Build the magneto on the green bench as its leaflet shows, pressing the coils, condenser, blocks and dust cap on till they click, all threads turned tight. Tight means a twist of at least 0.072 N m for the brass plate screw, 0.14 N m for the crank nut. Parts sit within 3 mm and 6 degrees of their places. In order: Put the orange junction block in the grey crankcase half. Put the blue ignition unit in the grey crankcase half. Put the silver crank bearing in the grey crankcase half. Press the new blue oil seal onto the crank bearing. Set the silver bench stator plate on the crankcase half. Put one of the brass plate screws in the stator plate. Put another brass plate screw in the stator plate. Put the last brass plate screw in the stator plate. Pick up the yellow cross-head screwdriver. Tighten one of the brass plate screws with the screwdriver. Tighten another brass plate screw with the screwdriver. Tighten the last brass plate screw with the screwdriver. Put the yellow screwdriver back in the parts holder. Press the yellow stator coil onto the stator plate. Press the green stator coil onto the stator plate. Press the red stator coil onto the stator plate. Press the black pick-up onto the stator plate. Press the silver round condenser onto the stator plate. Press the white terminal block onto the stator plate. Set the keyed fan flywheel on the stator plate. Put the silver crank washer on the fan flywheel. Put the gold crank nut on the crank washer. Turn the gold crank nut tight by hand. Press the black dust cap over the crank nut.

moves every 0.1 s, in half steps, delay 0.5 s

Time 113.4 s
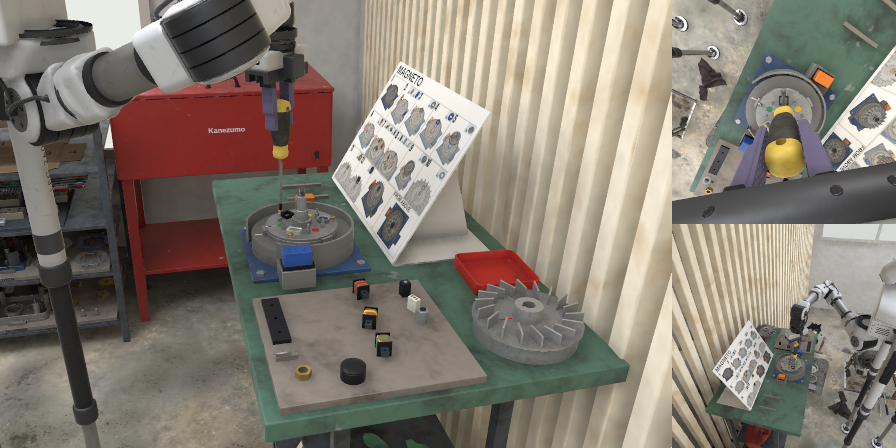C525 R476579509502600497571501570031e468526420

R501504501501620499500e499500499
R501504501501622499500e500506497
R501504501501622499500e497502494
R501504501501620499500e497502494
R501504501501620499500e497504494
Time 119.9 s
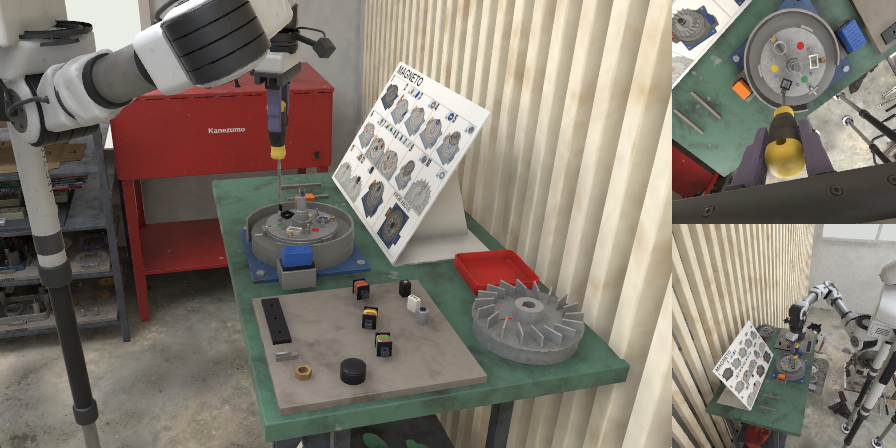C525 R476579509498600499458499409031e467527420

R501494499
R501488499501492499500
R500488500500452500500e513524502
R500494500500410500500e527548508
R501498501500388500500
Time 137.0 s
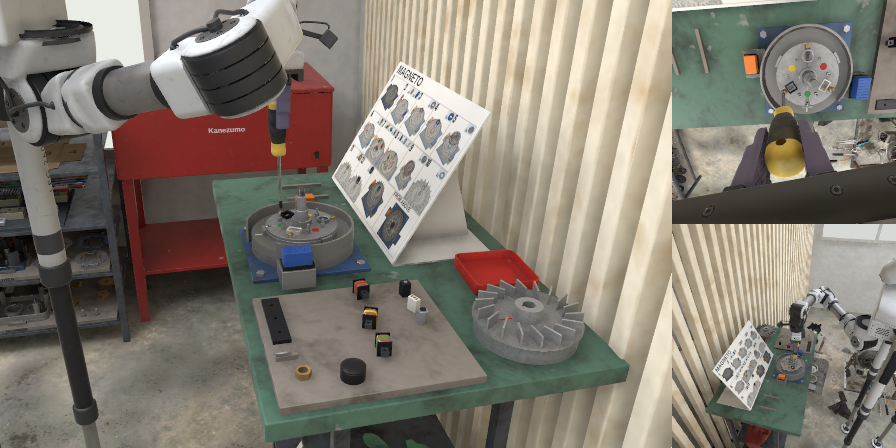C525 R476578509499600498558499419031e472535421

R501500499500382500500e497496500
R500500500500380500500e503508500
R500498500500380500500e499500499
R500500500500382500500e499504499
R500500500499382499500e497498497
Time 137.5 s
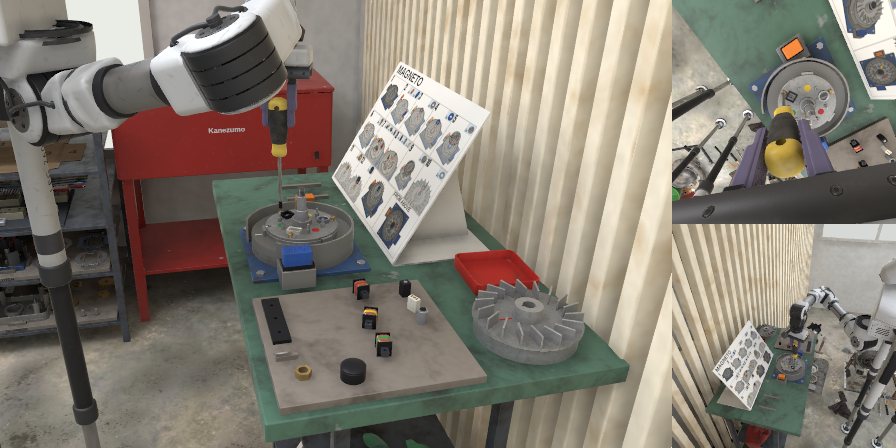C525 R476578509500600497599500512031e472535421

R500500500500382500500e497498497
R500498500500380500500e499504496
R500500500500380500500e500508497
R500500500500382500500e501510499
R500500500500390500500e495494494
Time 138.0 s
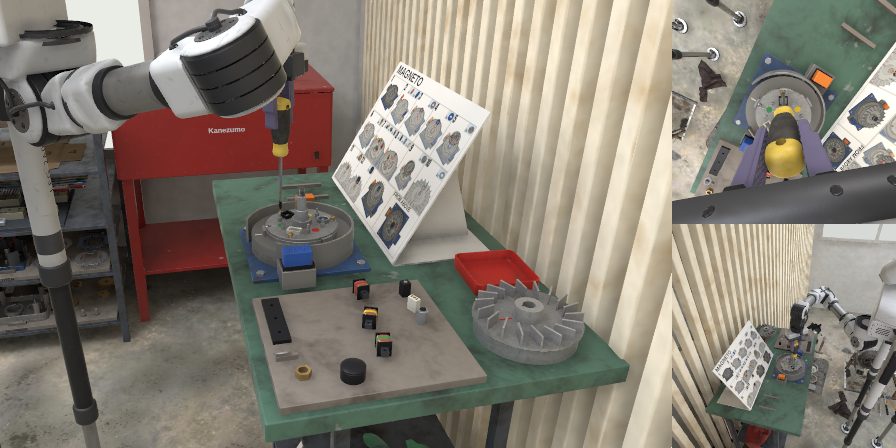C525 R476578509502600499537500593031e472535421

R499508501500428500500e494490497
R499516501499480499500e497492500
R500514500499542499500e492480497
R500506500500590500500e489472500
R501506499501614501500
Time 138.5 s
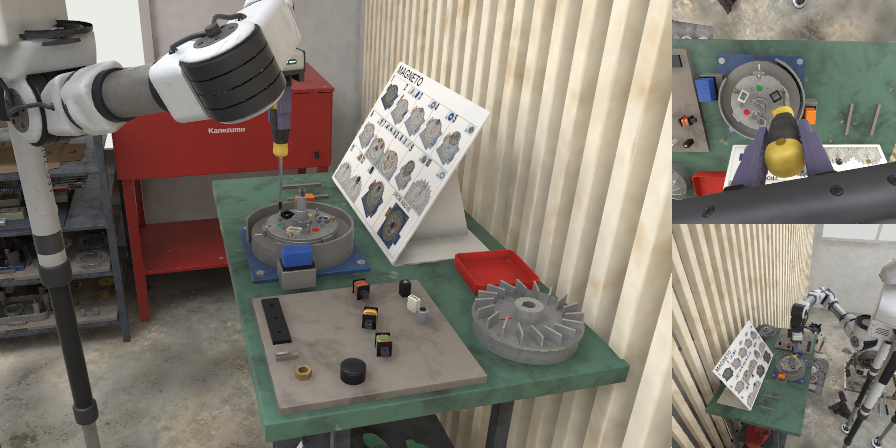C525 R476578509501600501438500578031e471536420

R500506500501620501500
R500506500500620500500e493480501
R499506501500620500500e501496504
R501506501501620501500e504504502
R500506500503620500500e504506502
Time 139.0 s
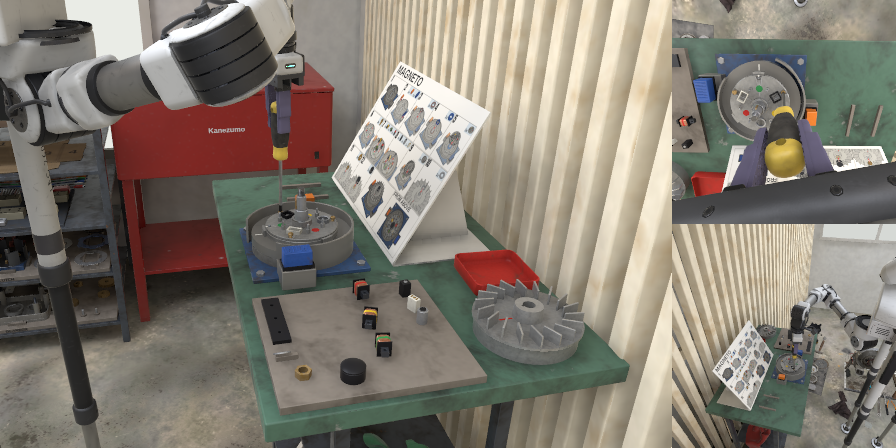C525 R476580509502600500473501596031e469530419

R500506500503620500500e500500500
R500506500503620500500e503508500
R501506501503620500500e500502500
R501506501503620500500e503508500
R501506501503620500500e501508499
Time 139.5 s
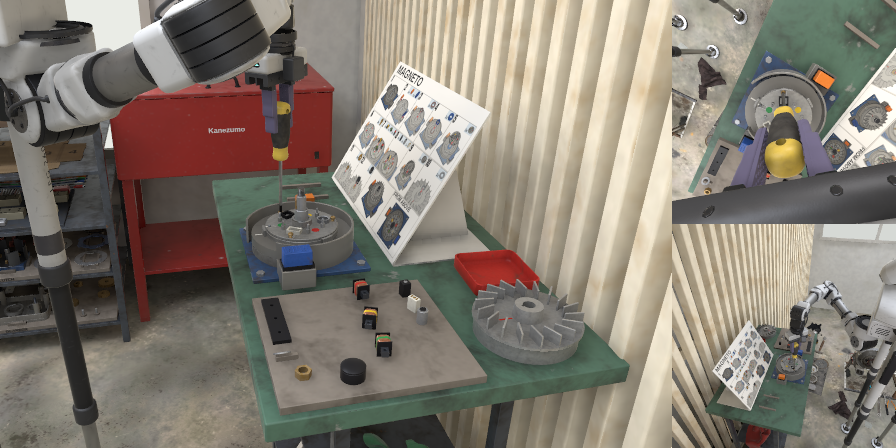C525 R476580509502600497571501570031e468526421

R500506503501620499500e500504497
R500506503501620499500e502508496
R501506501501612499500e499504493
R501506501503574500500
hold
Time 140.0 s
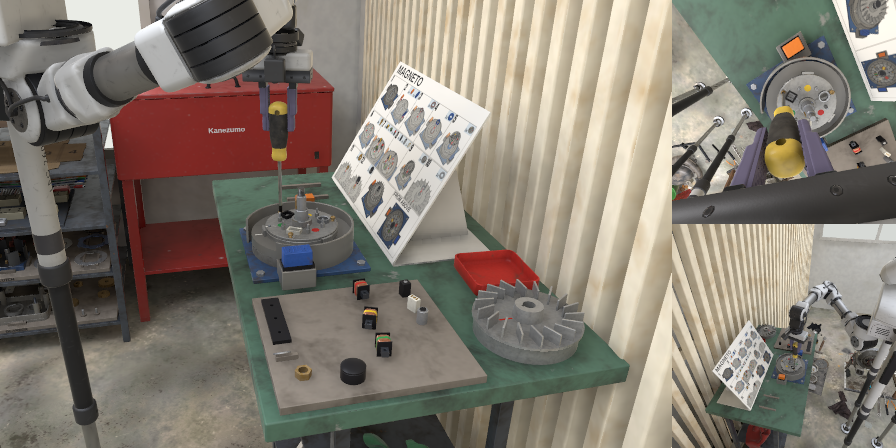C525 R476580509499600497596500472031e468526421

hold
R501504501501502499500
hold
hold
R501504501501548499500e504516496
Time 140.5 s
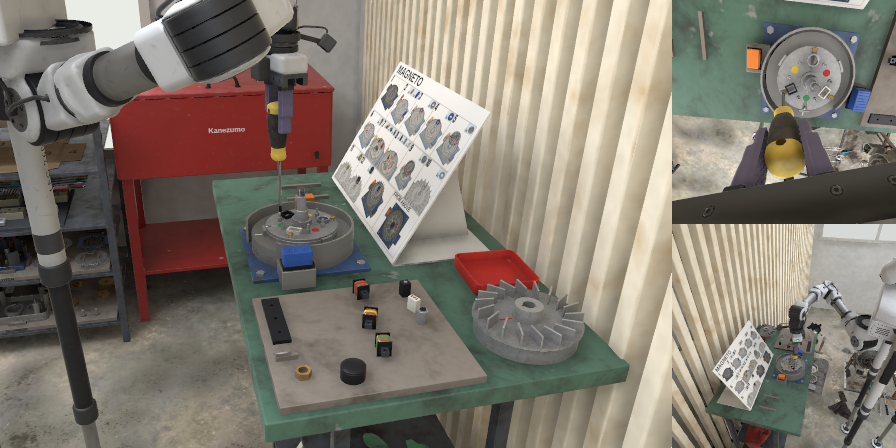C525 R476580509498600497552499415031e468526421

R501504501501594499500e502512493
R503504500501616499500e498508491
R503504500501610499500e496504490
R501504501501572499500
R501504501501530499500
hold
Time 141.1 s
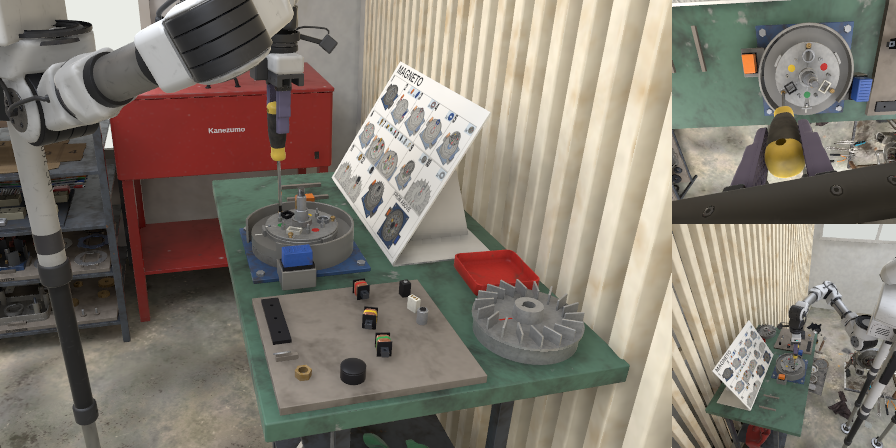C525 R476580509498600498523498403031e468527421

hold
R501494501
R501482499501498499500
R502472496501472499500e503512497
R500470492501440499500e511528498
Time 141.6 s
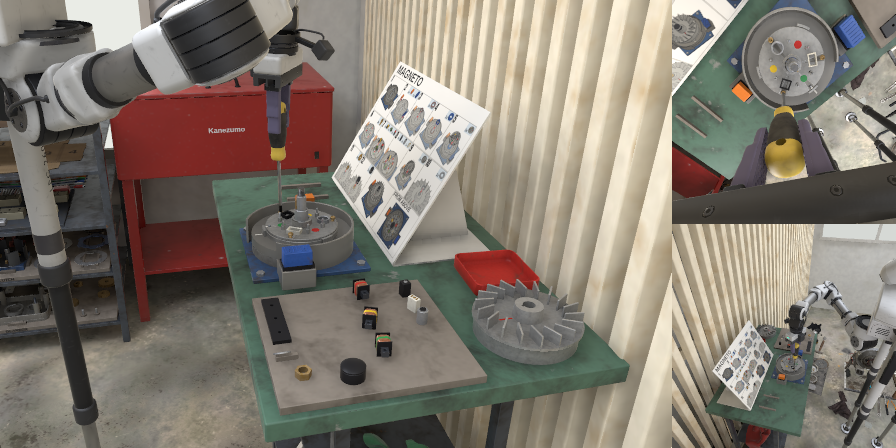C525 R476580509498600499472498404031e468526420

R502480487500412500500e517542498
R505486482499398499500e505524493
R504490478499394499500e496516487
R502490476500392500500e487500482
R504494478500392500500e482492481
R507496478500392500500e485500481
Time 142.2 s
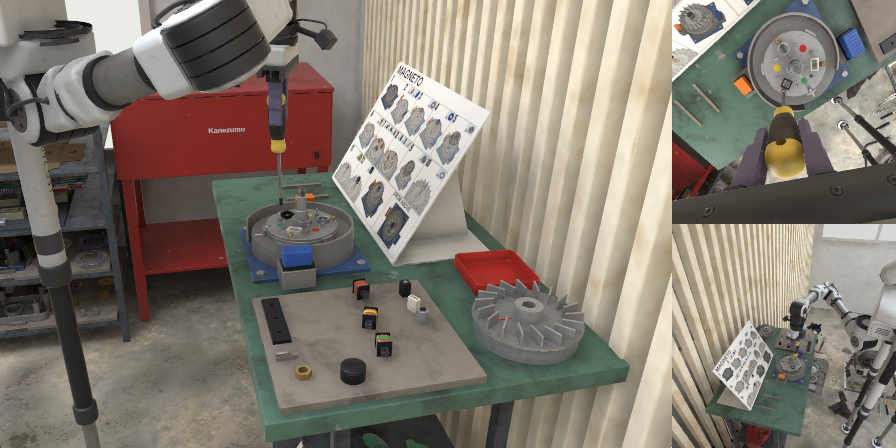C525 R476575508498600500500500400031e469531419

R507496478500392500500e484500480
R507498478500392500500e480492481
R505498476499392499500e484500482
R507500478499390499500e482502478
R508500476500390500500e478496479
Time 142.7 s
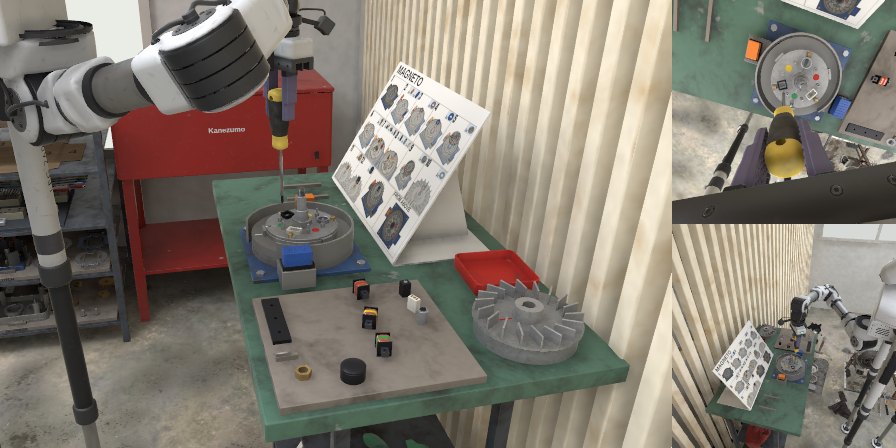C525 R477573502499600498582499443031e466532415

R507500478500392500500e482504481
R505498479500392500500e482504481
R507500478499392499500e480498481
R507500478499392499500e484504482
R505500479499392499500e482502484
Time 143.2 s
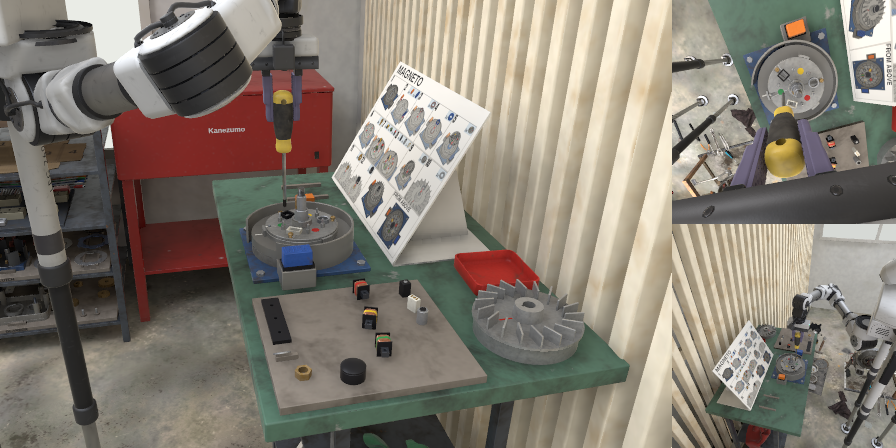C525 R479572496501600498593500537031e462532410

R505500479500392500500e479500484
R505502479499392499500e482506484
R504504480499394499500e484504485
R502506482497400500500e491512487
R502510487499422501500e500524492
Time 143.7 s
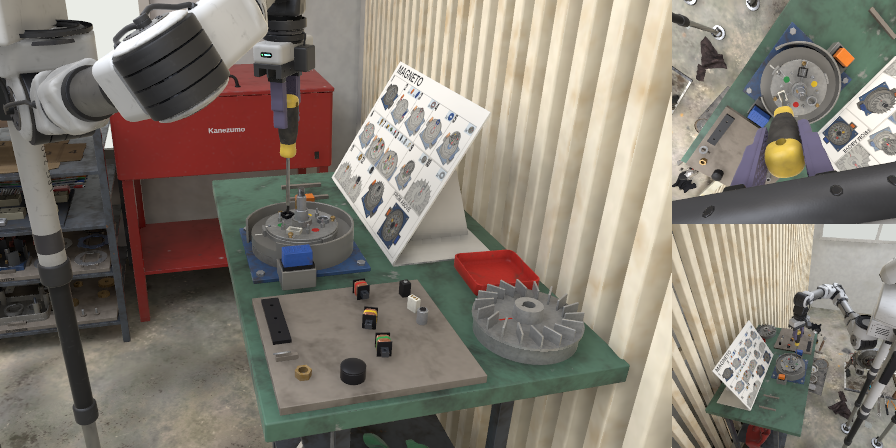C525 R481572491502600500522500598031e457533405

R502516493500450500500
R500512497500476500500
hold
R500498500500498500500
hold
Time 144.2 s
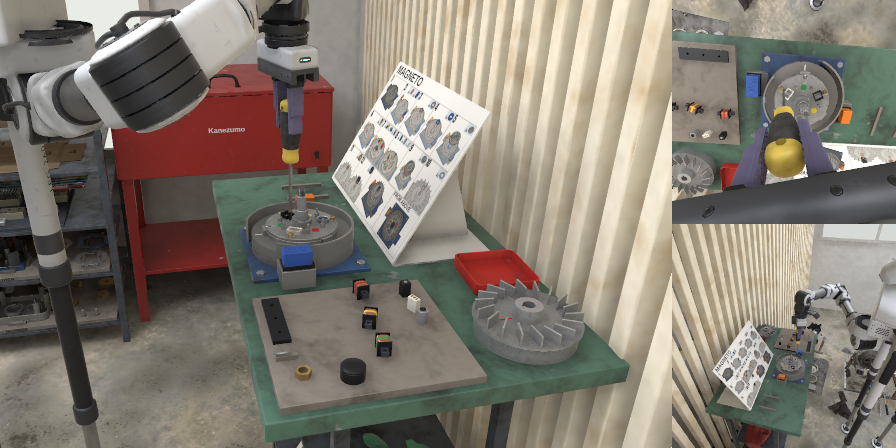C525 R482573485501600500435500576031e454536401

hold
R500510503
R500518503
R501522501
R500520500500508500500
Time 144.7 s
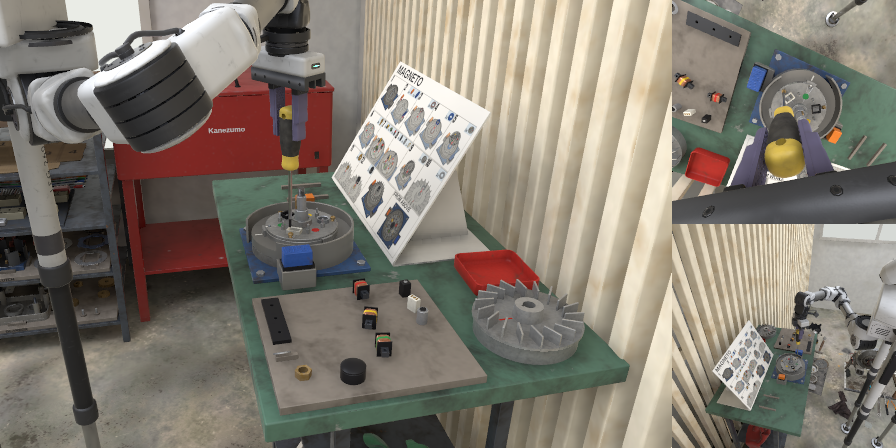C525 R482575485501600501424500564031e454539401

R500512500500546500500
R500508500500590500500
R500508500500612500500
R500508500500618500500e473438503
R500508500500618500500e474442505
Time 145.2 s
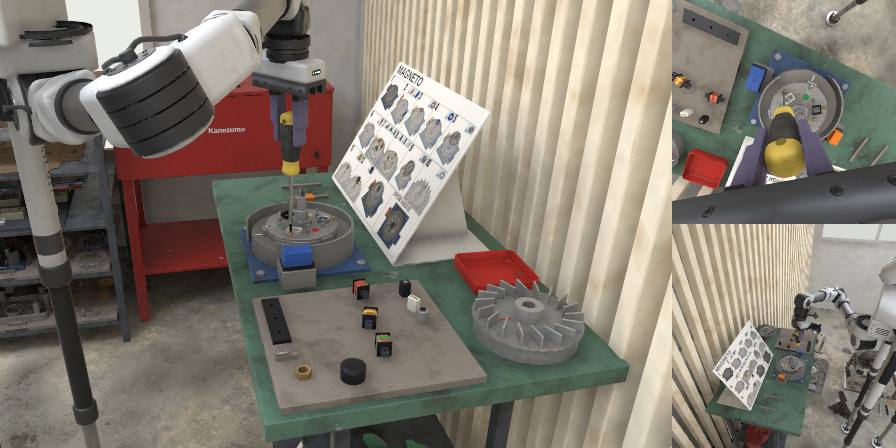C525 R482579485501600501424500565031e455540401

R500508500500618500500e490474504
R500506500503618500500e500496503
R500506500503618500500e501498501
R500506500503618500500e503504500
R501506501501618499500e500496503
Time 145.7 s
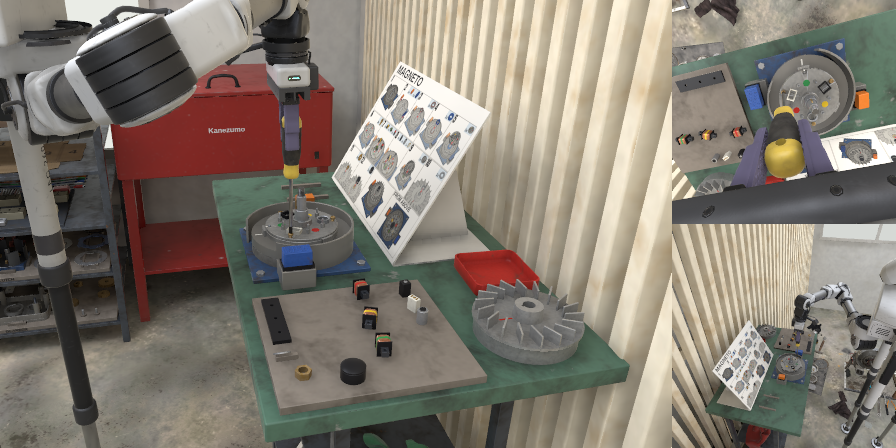C525 R482579485502600499497501600031e449527401

R501506501503618500500e503506500
R501506501503620500500e506514497
R500506500501620499500e503506500
R501506501501618499500e503510497
R501506501501618499500e497502497
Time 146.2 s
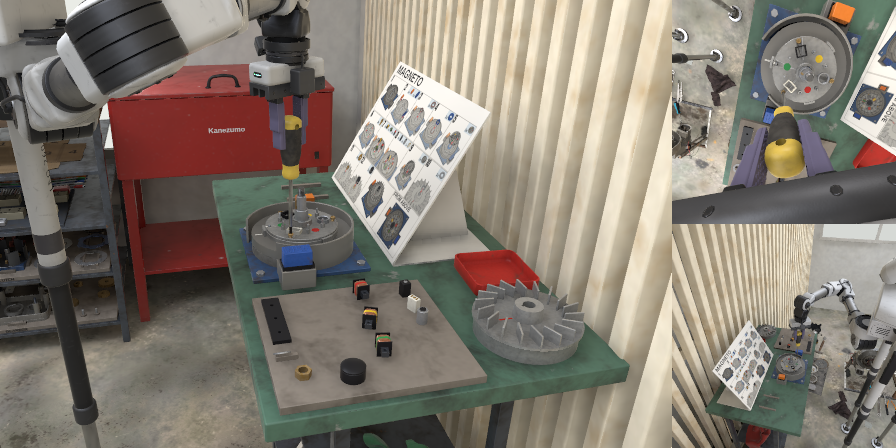C525 R482579485501600497585501552031e450525402

R501506501501618499500e499506496
R501506501501618499500e497506494
R501506501501618499500e495502494
R501506501501618499500e496506493
R501506501501620499500e492500494
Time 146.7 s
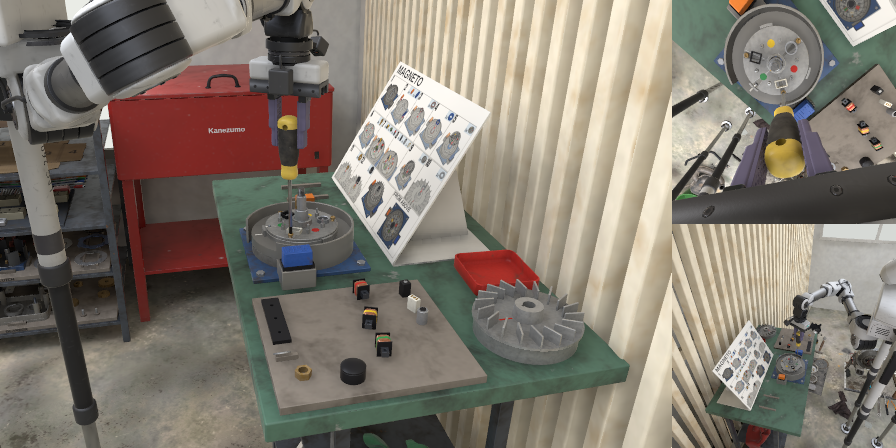C525 R482579485499600497587500451031e451526403

R501506501501620499500e495506494
R503506500501618499500e493502495
R503506500501618499500e495502494
R503506500501610499500e493498495
R501506501500572497500e497502497
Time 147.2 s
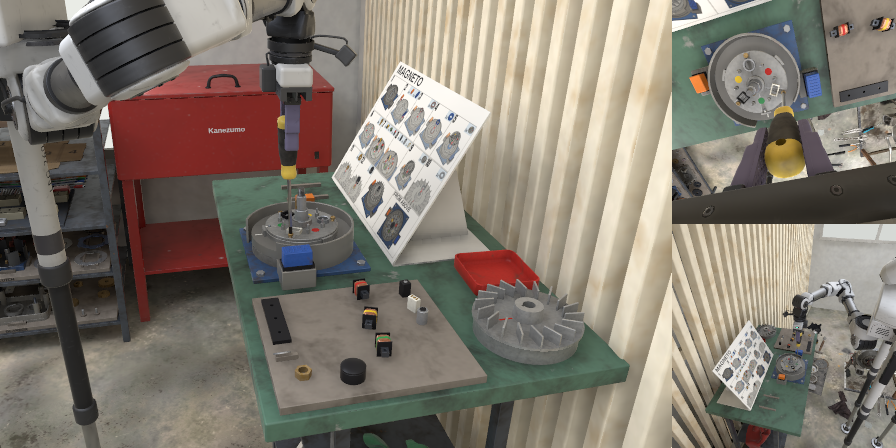C525 R482579485497600499501499400031e450526402

hold
hold
R503506500500502500500
hold
hold
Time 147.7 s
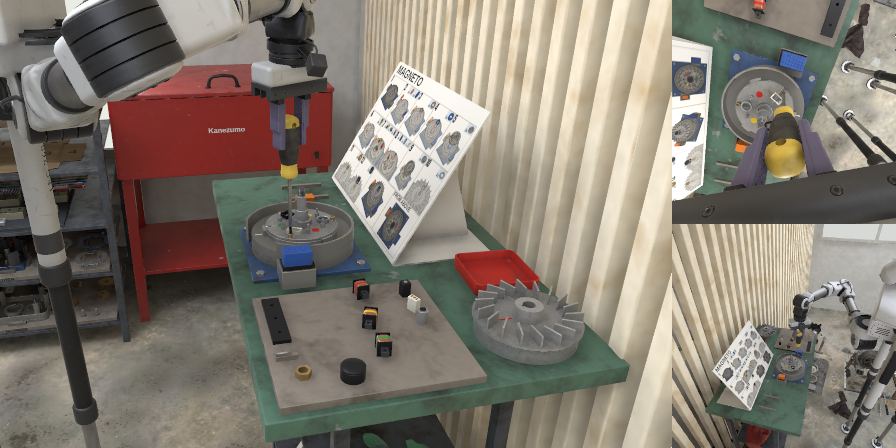C525 R482579485498600501416499445031e448526401

R500496500
R500488500500492497500
R500486500501452499500
R500494500500408500500
R501500499500386500500e534560501
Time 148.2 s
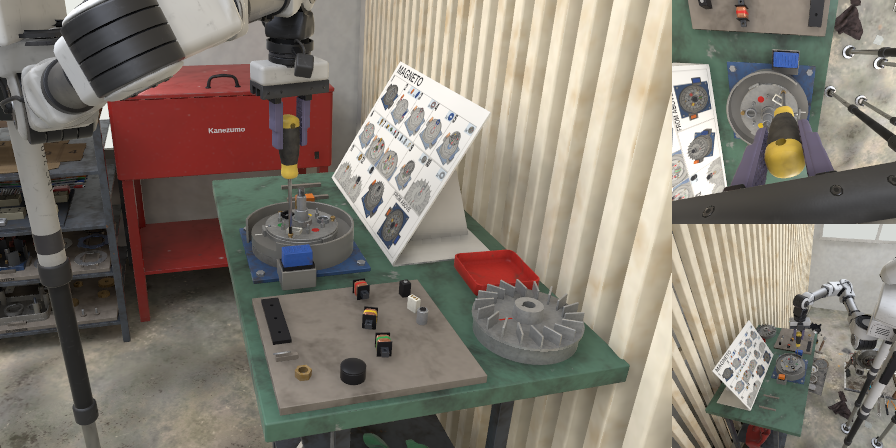C525 R482579485498600501413499450031e449526401

R501500499499382499500e522536504
R500500500499382499500e514520503
R497498500499382499500e504498504
R500500500499382501500e500490503
R500500500499382501500e500490503
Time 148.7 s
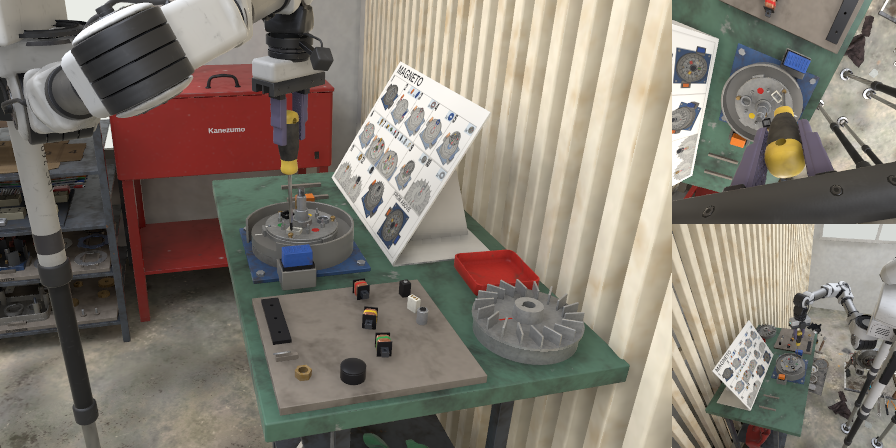C525 R482577485498600501451500413031e452533401

R500500500500382500500e499492501
R500500500500382500500e503504500
R500500500500382500500e500500500
R500500500500380500500e500502500
R500498500500380500500e499500499
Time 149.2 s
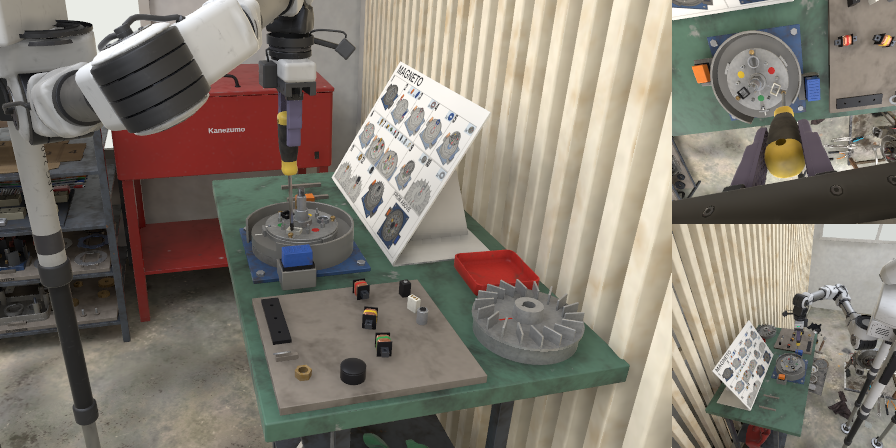C525 R482577485498600498553499415031e454534402

R500500500500382500500e496496498
R500500500500382500500e499504499
R500500500500382500500e496498498
R500500500500380500500e500508497
R500500500499380499500e497500497
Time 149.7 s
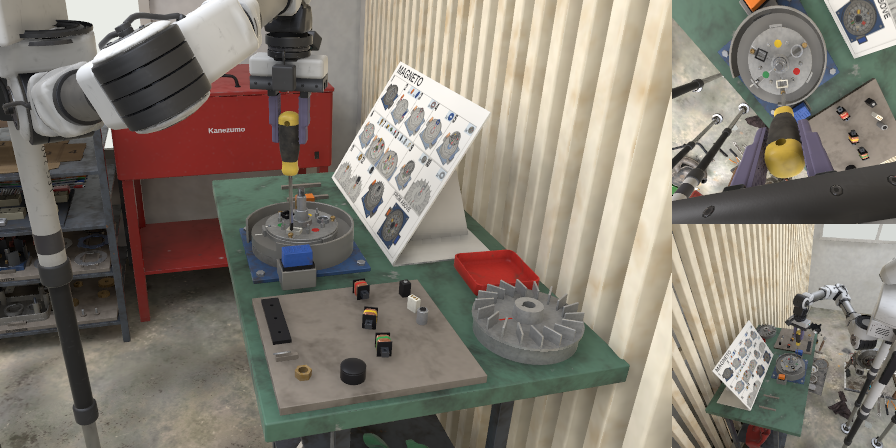C525 R482577485500600497600500506031e454535402

R500500500500382500500e497502497
R500500500500382500500e497504497
R500500500500382500500e496500498
R500500500499388499500e500504500
R500508500499428499500
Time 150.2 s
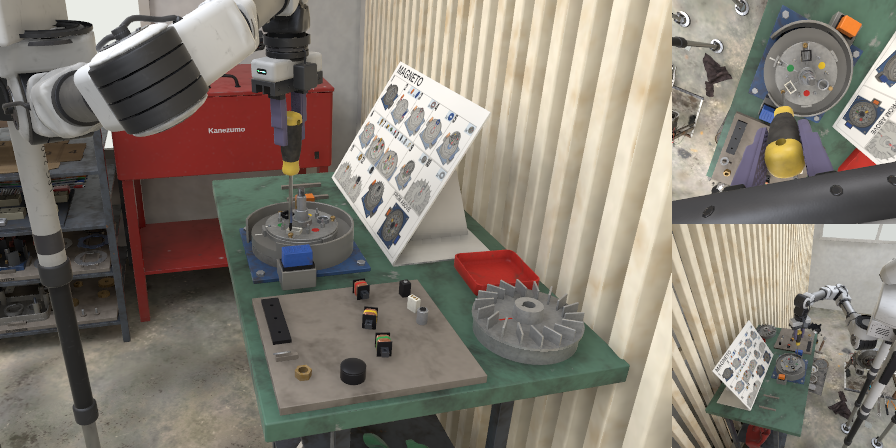C525 R482577485502600499543500590031e454535401

R500518500500480500500
R500514500500542500500
R500506500500590500500
R500506500500616500500e484460504
R500506500501620501500
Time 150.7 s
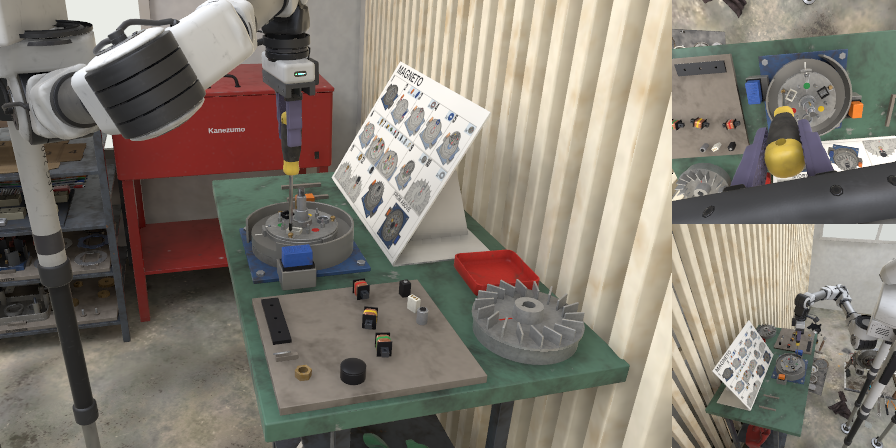C525 R482578485502600500452501588031e453537400

R500506500501620501500e487466507
R500506500501622501500e493478504
R500506500501622501500e503498503
R500506500503620500500e504504502
R499506501503620500500e504510499
